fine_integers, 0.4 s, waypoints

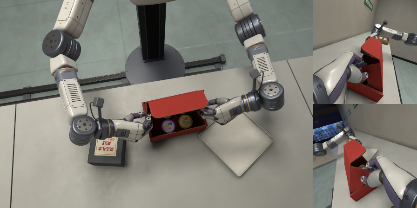R 619 -134 141, -56 55 -62, 66 75 7, 0, tips 15 39 123, 22 52 124, 3 54 127, -12 52 122, -27 50 110. L 615 66 139, -53 -58 -63, -64 76 -16, 0, tips 12 -39 124, 23 -52 124, 3 -56 128, -10 -43 56, -22 -42 51. Base. Camera 873 -140 883, -36 6 -93, 18 98 -1
61914,-13362,14098,-7731,-21530,-4617,0,1511,3857,12340,2208,5154,12435,253,5410,12707,-1247,5182,12178,-2701,4981,10960,61461,6580,13895,7058,-21959,5512,0,1214,-3904,12352,2258,-5209,12410,296,-5563,12770,-1050,-4324,5554,-2210,-4200,5051,0,0,0

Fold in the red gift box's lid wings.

61523,-12690,14303,-6750,-22435,-3650,0,1848,6569,11139,1997,4042,11964,493,4272,12087,-1179,4776,11983,-2703,4976,10960,60953,6420,14142,7493,-22517,5153,0,1763,-6668,11120,2062,-4147,11989,534,-3763,11677,-1026,-4269,5577,-2153,-4154,5137,1,-7,-1
